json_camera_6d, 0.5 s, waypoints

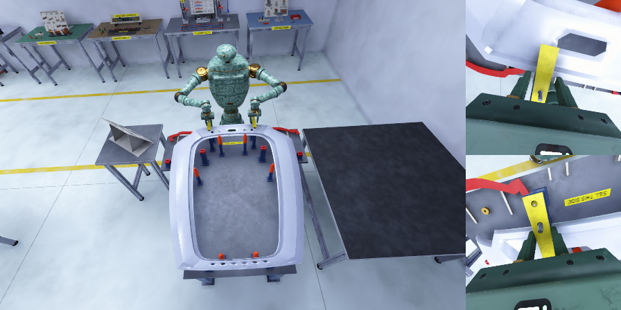R -213 -276 1736, 4 62 78, 100 -5 -1, 30. L 188 -298 1728, 4 64 77, -100 5 0, 49. Base. Camera 1481, -4 -60 -80
{"right": {"position": [-0.213, -0.276, 1.736], "rotation": [-0.033, -0.782, 0.622, 0.999, -0.049, -0.009], "gripper": 0.030}, "left": {"position": [0.188, -0.298, 1.728], "rotation": [0.035, 0.766, -0.641, -0.999, 0.050, 0.005], "gripper": 0.049}, "base": [0.000, 0.000, 0.000]}

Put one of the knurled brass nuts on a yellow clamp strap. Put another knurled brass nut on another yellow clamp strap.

{"right": {"position": [-0.213, -0.275, 1.739], "rotation": [-0.033, -0.784, 0.619, 0.999, -0.048, -0.008], "gripper": 0.049}, "left": {"position": [0.187, -0.297, 1.729], "rotation": [0.035, 0.765, -0.643, -0.999, 0.049, 0.004], "gripper": 0.049}, "base": [0.000, 0.000, 0.000]}
